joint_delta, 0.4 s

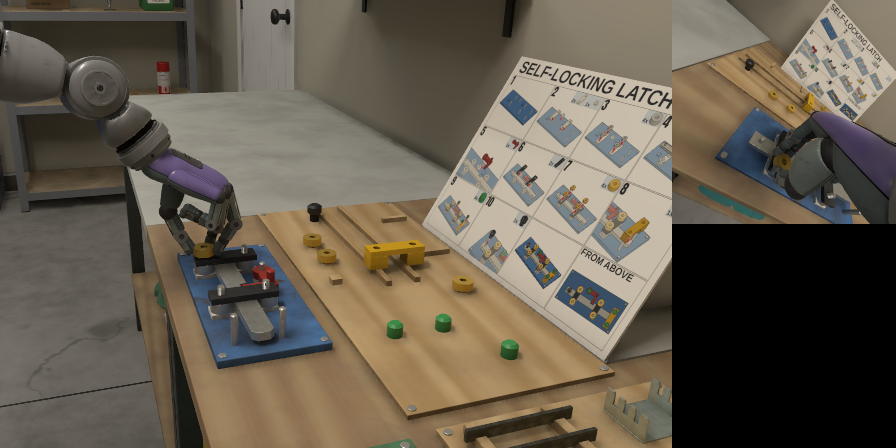R joints -70 72 17 -10 -36 17, 253 551 46, -1 0 -100, 51 86 0, 14, tips 14 33 121, 25 58 122, 6 66 123, -8 28 65, -17 31 57. Torso joints 705. Base. Camera 920 86 376, -64 68 -35, 72 69 3

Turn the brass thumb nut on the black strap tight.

R489500500433486602486t506527488i497489496m499479491r500500499l500500501 B500500500
